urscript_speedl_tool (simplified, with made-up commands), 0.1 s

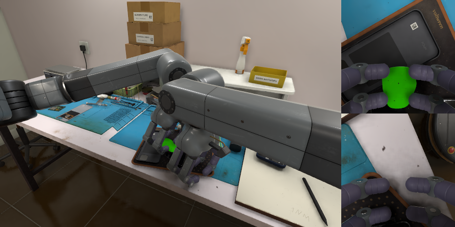R 74 418 375, 2 100 -1, -78 1 -63, 20, tips 22 -20 156, 22 19 156, -22 20 156, -22 -20 156. L -13 407 496, -9 99 8, 66 0 75, 24, tips 22 22 155, 22 -21 155, -22 -23 156, -22 24 156. Camera 422, 0 50 87, 100 -1 0

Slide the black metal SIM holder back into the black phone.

right: speedl(in_tool([-0.019, 0.007, 0.000, 0.00, 0.04, 0.05]), a=5)
right: rq_move(222)
right: set_thumb([0.000, 0.000, 0.000])
right: set_index([0.000, 0.000, 0.000])
right: set_middle([0.000, 0.000, 0.000])
right: set_ring([0.000, 0.000, 0.000])
left: speedl(in_tool([0.000, 0.000, 0.000, 0.00, 0.00, 0.00]), a=5)
left: rq_move(240)
left: set_thumb([0.000, 0.000, 0.000])
left: set_index([0.000, 0.000, 0.000])
left: set_middle([0.000, 0.000, 0.000])
left: set_ring([0.000, 0.000, 0.000])
